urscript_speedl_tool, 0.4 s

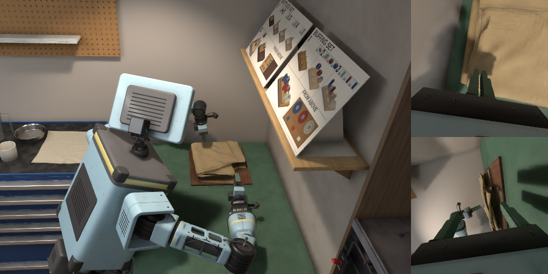R 197 1149 1310, -1 7 100, 0 100 -7, 90. L 39 1136 1668, 14 98 13, 15 10 -98, 6. Base. Camera 1241, 2 56 83, 100 -4 0

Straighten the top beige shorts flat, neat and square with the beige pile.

speedl(in_tool([0.000, 0.000, 0.000, 0.00, 0.00, 0.00]), a=5) # right
rq_move(47) # right
speedl(in_tool([-0.075, 0.008, 0.047, -0.01, -0.06, 0.00]), a=5) # left
rq_move(237) # left
set_base([0.000, 0.000, 0.000])
